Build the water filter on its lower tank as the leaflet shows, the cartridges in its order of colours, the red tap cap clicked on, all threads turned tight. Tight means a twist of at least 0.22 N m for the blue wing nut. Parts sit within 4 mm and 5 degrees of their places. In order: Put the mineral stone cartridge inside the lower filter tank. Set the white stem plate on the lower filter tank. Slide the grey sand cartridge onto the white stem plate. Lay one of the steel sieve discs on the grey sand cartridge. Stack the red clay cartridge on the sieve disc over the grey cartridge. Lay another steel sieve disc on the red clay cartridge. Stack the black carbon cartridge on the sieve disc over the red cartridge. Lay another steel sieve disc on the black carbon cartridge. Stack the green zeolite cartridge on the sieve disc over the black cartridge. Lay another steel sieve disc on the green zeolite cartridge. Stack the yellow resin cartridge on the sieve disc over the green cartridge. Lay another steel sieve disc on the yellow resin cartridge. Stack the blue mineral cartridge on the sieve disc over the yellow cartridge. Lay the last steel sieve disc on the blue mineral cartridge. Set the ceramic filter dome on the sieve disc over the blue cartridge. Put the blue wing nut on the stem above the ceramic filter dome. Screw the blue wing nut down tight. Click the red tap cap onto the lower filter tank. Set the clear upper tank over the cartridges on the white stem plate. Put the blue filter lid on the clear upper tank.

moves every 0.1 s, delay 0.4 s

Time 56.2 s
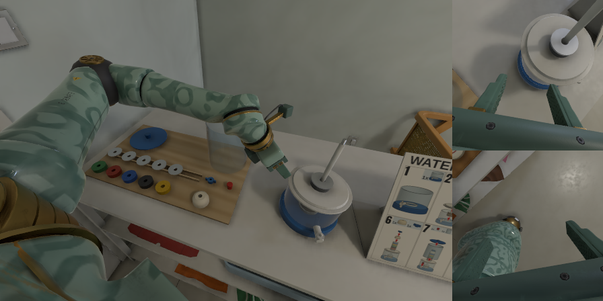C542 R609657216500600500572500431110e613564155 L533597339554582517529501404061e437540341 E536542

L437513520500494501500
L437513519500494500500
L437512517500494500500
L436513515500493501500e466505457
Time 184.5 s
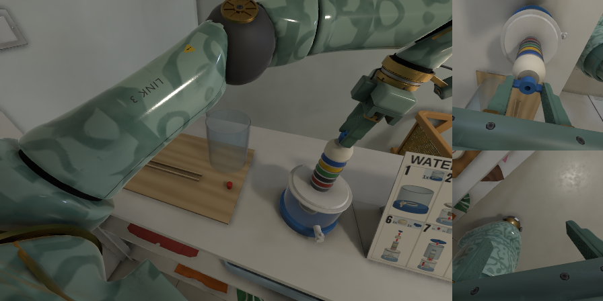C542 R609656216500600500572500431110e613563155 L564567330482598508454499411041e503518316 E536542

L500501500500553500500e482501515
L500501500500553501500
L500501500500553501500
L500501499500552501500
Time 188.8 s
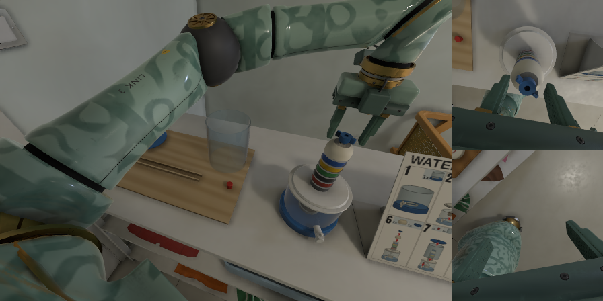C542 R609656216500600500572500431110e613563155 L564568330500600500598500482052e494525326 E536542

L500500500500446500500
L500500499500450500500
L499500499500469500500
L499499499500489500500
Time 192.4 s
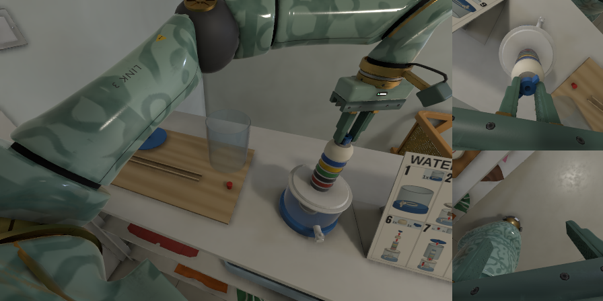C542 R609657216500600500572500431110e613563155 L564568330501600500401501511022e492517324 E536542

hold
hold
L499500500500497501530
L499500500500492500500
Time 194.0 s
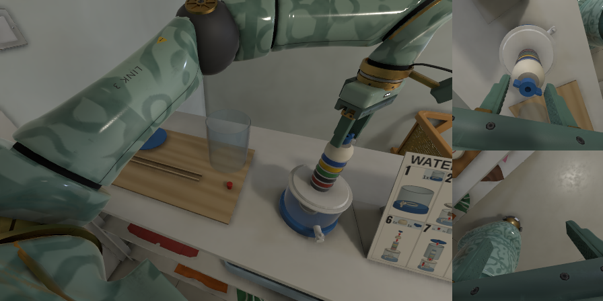C542 R609657216500600500572500431110e613563154 L565568330500600500419500441052e493518324 E536542

L499500500500449500500
L499500500500447499500
L500499500500448499500
L500499500500449500500
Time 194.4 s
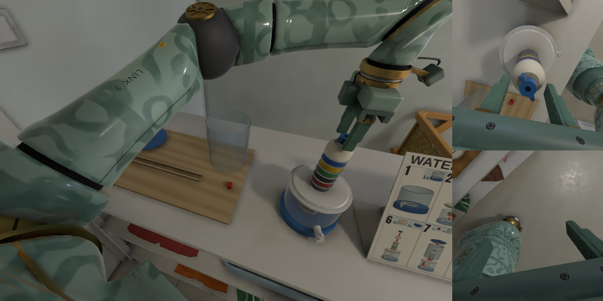C542 R609657216500600500572500431110e613563154 L565568330501600500494500400052e493521325 E536542

L500500499500449500500e501507501
L500500499500448499500
L499500500500447499500
L499500500500448500500
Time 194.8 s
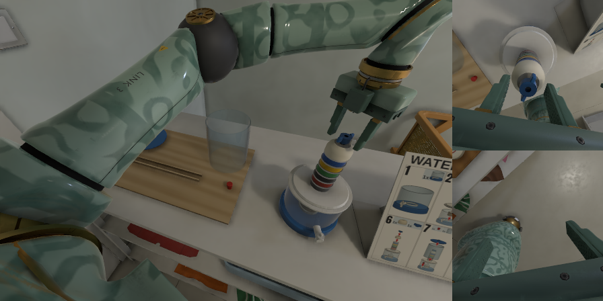C542 R609657216500600500572500431110e613563154 L565568330501600500567500426052e493522325 E536542

L499499499500449500500
L500499499500449499500
L500499500499448499500
L499500500499448500500e502509501
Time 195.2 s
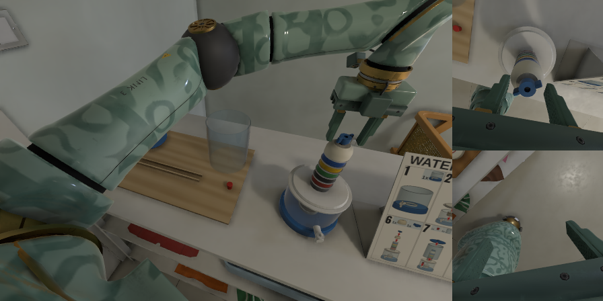C542 R609657216500600500572500431110e613564155 L565569331501600500600499495052e494525326 E536542

L499500499500448500500
L500500499500448500500
L500499500500448500500
L499499500500448500500
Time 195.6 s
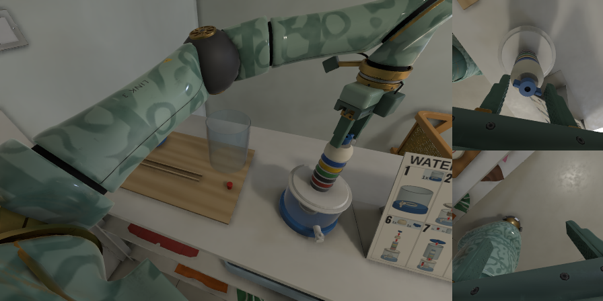C542 R609657216500600500572500431110e613564155 L565568331501600500575499566052e494528327 E536542

L500500500500448499500
L500500499500452499500
L499499499500470500500
hold
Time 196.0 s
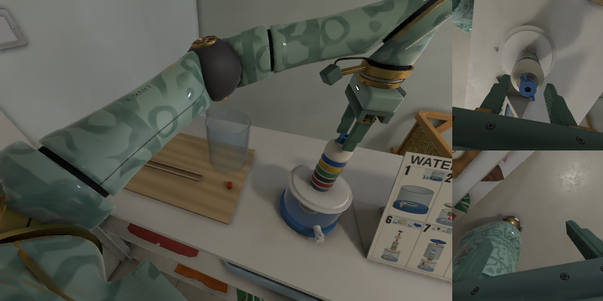C542 R609657216500600500572500431110e613563155 L565568330500600500516500599052e495530327 E536542

L500500500500499500500
L500500500
L499500500500500500460
L499499500500502500460
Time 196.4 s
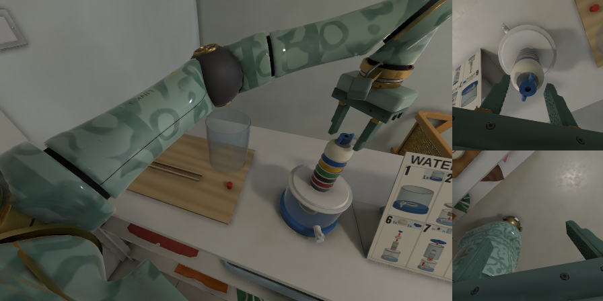C542 R609657216500600500572500431110e613563155 L564568330500600500452500587052e495533327 E536542

L500499500500504500460
L500499500500509500500
L499499499500516500500
L499499499500530500500e498500501
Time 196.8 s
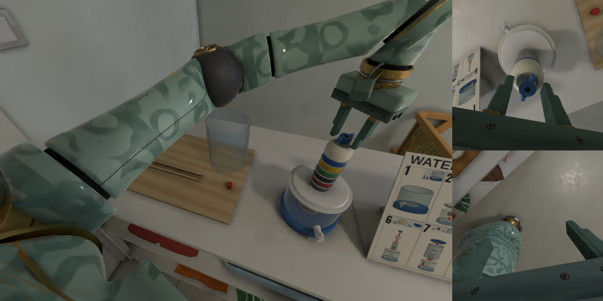C542 R609657216500600500572500431110e613563155 L564568330500600500452500588026e495533327 E536542

L499499500500544500500
L500499500500550500500
L500500500500552500500
L499500500500552500500
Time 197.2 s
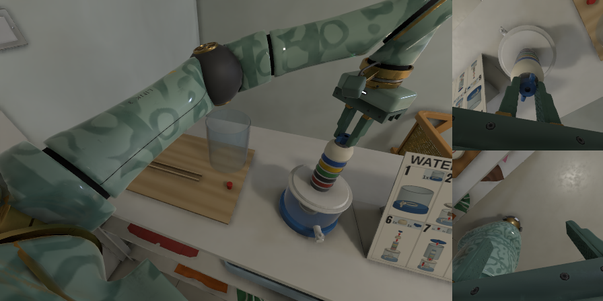C542 R609657216500600500572500431110e613563154 L564568330500600500477500597023e495532327 E536542

L499500500500551500500
L500500501500550501500
L500500501500550501500
L500500500500551500500
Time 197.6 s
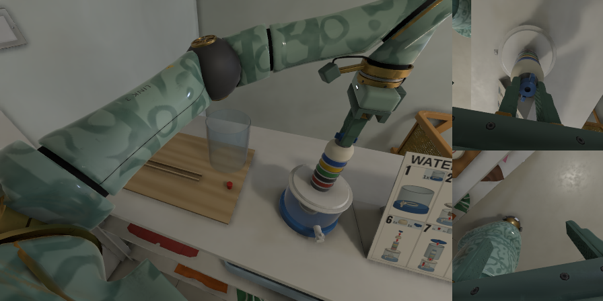C542 R609656216500600500572500431110e613563154 L564568330501600500552500586023e494529327 E536542

L499500500501552500500
L499500500501552500500
L500500500500551500500
L500500500500551501500
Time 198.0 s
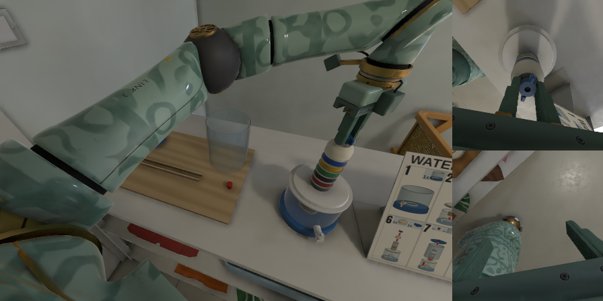C542 R609656216500600500572500431110e613563155 L565568330501600499593500536023e494526326 E536542

L500500500501552500500
L500500500501551500500e501497499
L500500500500551500500
L500500500500551500500
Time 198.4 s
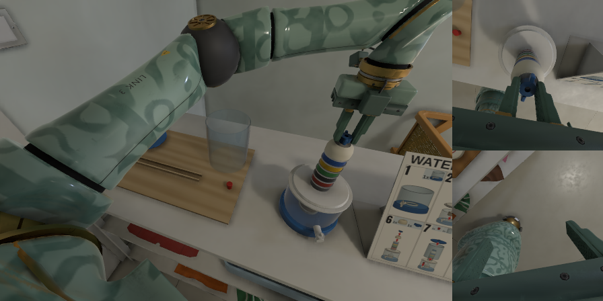C542 R609656216500600500572500431110e613563154 L565568330500600499587499451023e494523325 E536542

L499500499501552500500
L499500499500551500500
L500500500500551501500
L500500500501551501500
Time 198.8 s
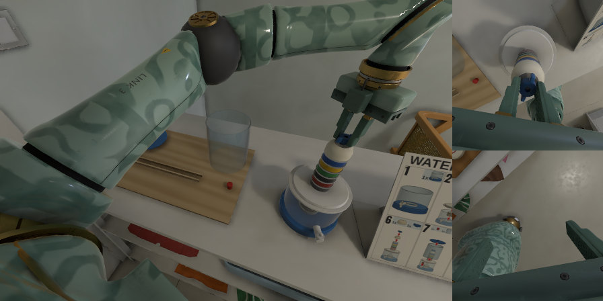C542 R609657216500600500572500431110e613564155 L565569331500600499538499407023e494522325 E536542

L500500500501551500500
L499500499500551500500
L499500499500552500500
L499500499500552500500e500501501
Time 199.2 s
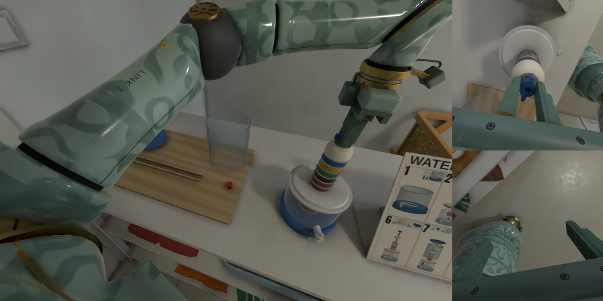C542 R609657216500600500572500431110e613564155 L565569331500600499462499407023e494520325 E536542

L499500499500552500500
L499500500500551500500
L499500500500551500500
L499500500500551501500
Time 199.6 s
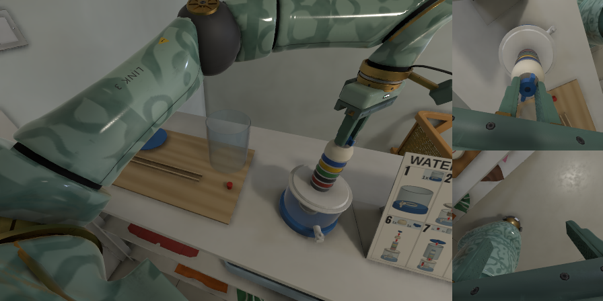C542 R609657216500600500572500431110e613563155 L565568330500600500405500469023e493518324 E536542

L499500500500547501500
L499500500501529500500
L499500500501510500500
hold
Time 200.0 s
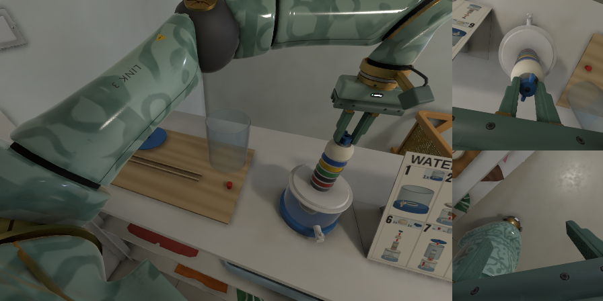C542 R609656216500600500572500431110e613563154 L565568330500600500410501544023e493517324 E536542

hold
L499500500500498501529
L499500500500492500500
L500500500500475500500
